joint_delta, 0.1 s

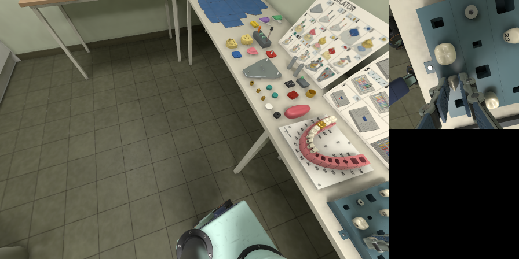R joints 37 18 20 127 -10 36 -86, 380 -116 59, 0 0 -100, 97 -22 0, 18. Torso joints 345. Base. Camera -47 192 614, 24 43 -87, 87 -49 0

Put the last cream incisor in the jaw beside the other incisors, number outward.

R505487505498508514493495 B500500500
